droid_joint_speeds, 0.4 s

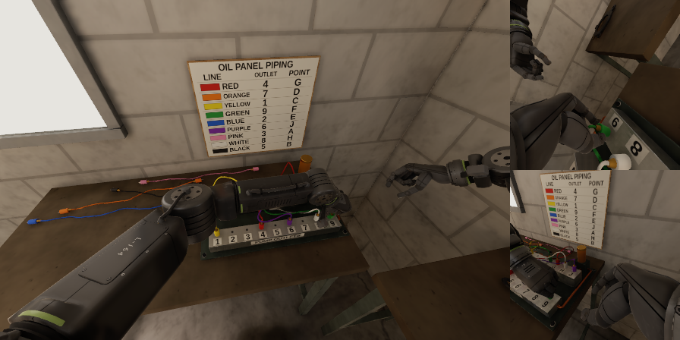R joints 61 82 -64 84 130 -61 -16, 491 -401 176, -17 56 -81, 96 28 0, 17, tips 12 19 104, 13 60 105, 6 37 62, -8 34 55, -18 33 50. L joints 72 -10 -87 69 61 -50 -10, 484 -248 69, 28 2 -96, -6 100 0, 3, tips 12 -28 104, 13 -50 105, 5 -37 58, -8 -34 53, -17 -33 47. Torso joints 743. Base. Head 0 42. Camera 138 -4 570, 74 0 -67, 0 -100 0

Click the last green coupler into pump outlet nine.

[0.00, 0.00, 0.00, -0.01, 0.00, 0.00, 0.00, 0.79, 0.000, 0.000, 0.000, 0.000, 0.000, 0.000, 0.000, 0.000, 0.000, 0.000, 0.000, 0.000, 0.000, 0.000, 0.000, -0.01, -0.01, 0.01, -0.06, 0.03, 0.02, -0.07, 1.00, 0.000, -0.007, -0.002, 0.000, 0.005, -0.003, 0.000, -0.001, -0.007, 0.000, 0.000, -0.006, -0.002, -0.001, -0.007, 0.000, 0.000, 0.000, 0.000, 0.00, 0.00]
